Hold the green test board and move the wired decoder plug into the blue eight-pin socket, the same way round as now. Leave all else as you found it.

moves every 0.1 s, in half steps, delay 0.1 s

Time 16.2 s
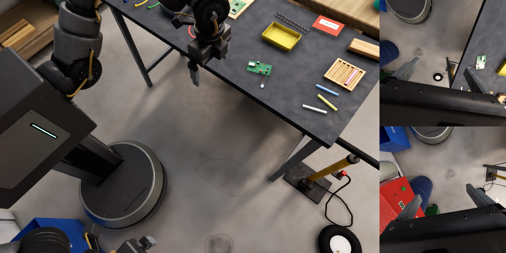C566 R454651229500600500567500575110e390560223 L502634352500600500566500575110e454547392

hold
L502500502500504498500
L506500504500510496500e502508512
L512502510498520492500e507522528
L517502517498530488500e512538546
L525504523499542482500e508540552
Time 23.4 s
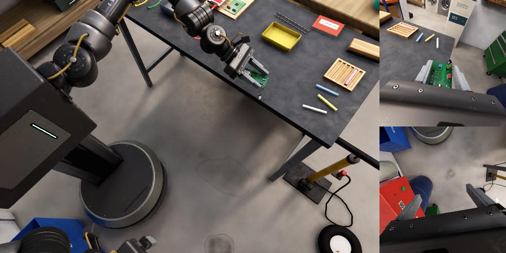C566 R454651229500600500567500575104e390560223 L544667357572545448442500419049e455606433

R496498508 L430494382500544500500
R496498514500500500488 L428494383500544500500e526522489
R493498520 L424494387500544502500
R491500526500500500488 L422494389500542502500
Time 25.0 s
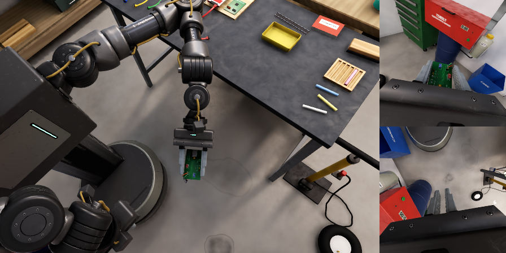C566 R448650249500600500567500575012e389556229 L482663279484545412402500518049e490629401

R491500528 L400494425500544500500e550530396
R493498520 L404494429500542500500e544524389
R496500514 L404496433502542500500
R496498508 L410494439502540500500
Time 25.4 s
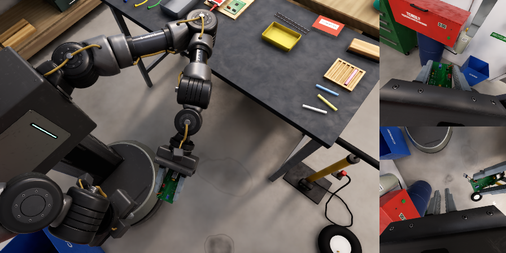C566 R446650254500600500567500575012e389556230 L463662265460545420411500545049e499634380

R498500506 L422494449500536500500
L433494458500530500500
L455498472500520500500
L469498481500512500500
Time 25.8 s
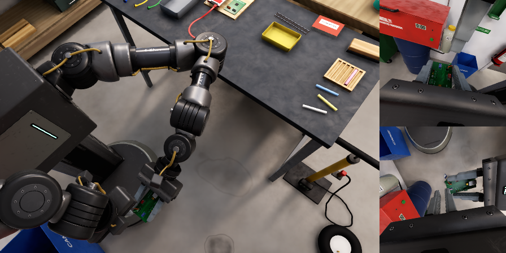C566 R446650255500600500567500575012e389556231 L449661255443545431423500564049e502636363

L486500492500506500500
hold
hold
hold
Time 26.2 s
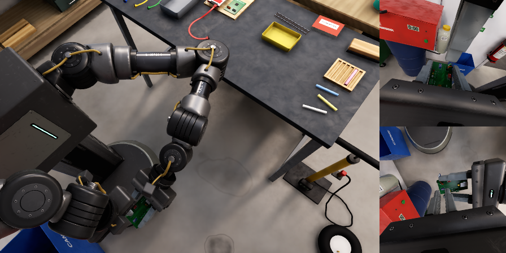C566 R446650255500600500567500575012e389556231 L446662254440546434426500567049e502636361

hold
L498498500
hold
R500504500
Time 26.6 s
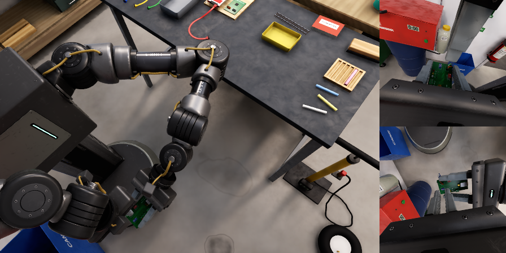C566 R446650255500600500567500575012e389556231 L446661254441546434425500567049e502636361

R500510500 L500500500
R500522498
R500534498502500500500
R498540498
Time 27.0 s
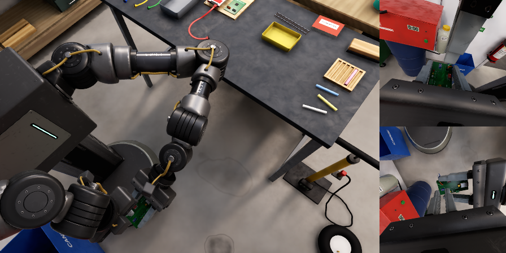C566 R446653255500600500567500574012e390558230 L446661254441545434425500567049e502636361

R498538500
R498530500
R500522500
R500514500
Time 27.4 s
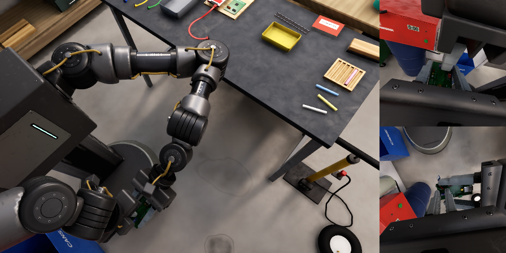C566 R446659254500600501567499574012e393561228 L446661254441546434425500567049e502636361

R500510500
hold
hold
hold
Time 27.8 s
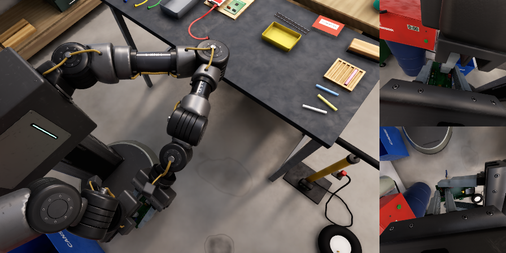C566 R446661254500600501567499574012e393562228 L446662254441546434425500567049e502636361

R500500500500500500488
hold
hold
hold
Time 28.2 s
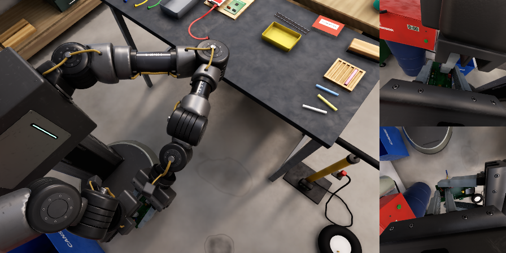C566 R446661254500600501567499574010e393562228 L446662254441546434425500567049e502636361

hold
hold
hold
hold
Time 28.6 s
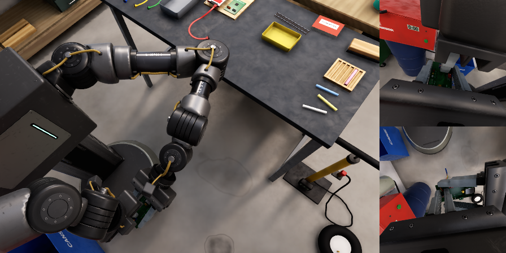C566 R446661255500600501567500574009e393562228 L446661254441546434425500567049e502636361

hold
hold
hold
R500498500
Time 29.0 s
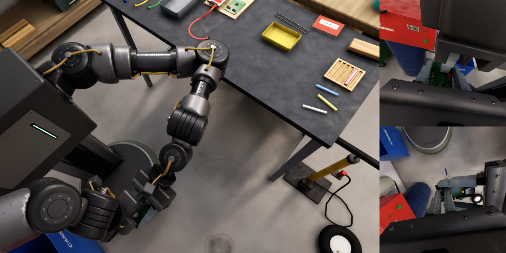C566 R446661254500600501567500574009e393562228 L446661254441546434425500567049e502636361

R500494500
R500490500
R500488500
R500486500
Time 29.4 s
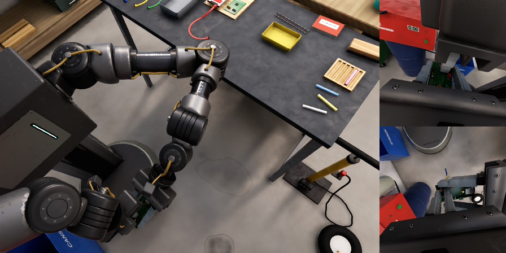C566 R446660254500600500567500574009e393561228 L446661254440545434426500567049e502636361

R502482498
R504482494
R508484490
R510494486
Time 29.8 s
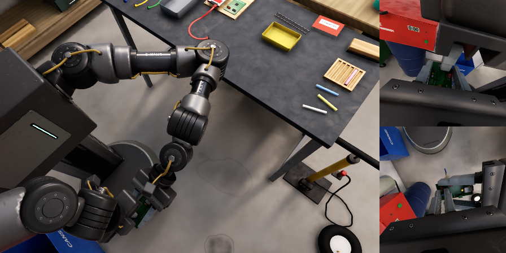C566 R446658254500600501567499575009e392560228 L446661254441545433425500567049e502636361

R512498486502500498500
R510502486
R508502490
R504502494
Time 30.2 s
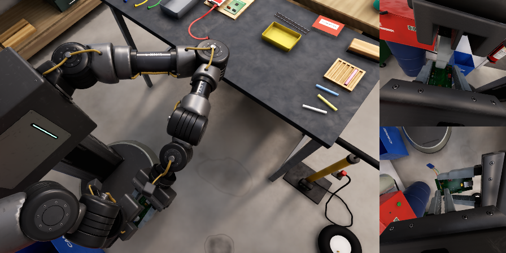C566 R448658252501600502567498575009e392561227 L446661254441545433425500567049e502636361

R502502498
R500502500
hold
R498502500
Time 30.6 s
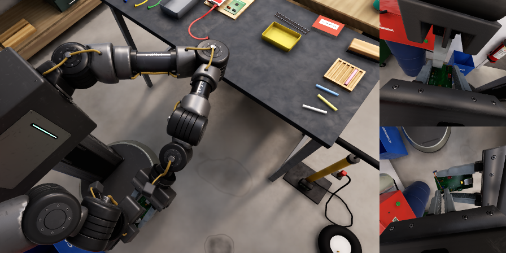C566 R449658251501600502567498575009e392562227 L446661254441545434425500567049e502636361

hold
hold
hold
hold
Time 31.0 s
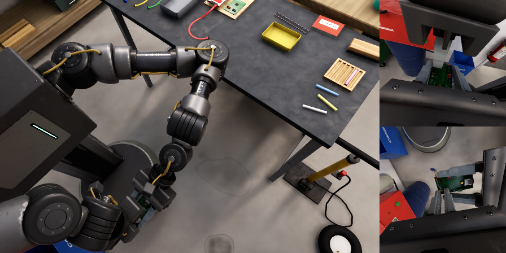C566 R449659251501600502567498575009e393562227 L446661254441546434425500567049e502636361

hold
hold
hold
hold
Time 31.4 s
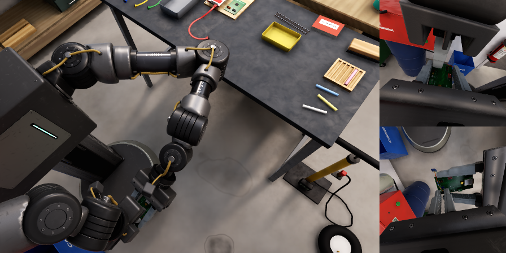C566 R449659251501600502567498575009e393562227 L446661254441545434425500567049e502636361

R500502500
hold
R500504500
R500504500
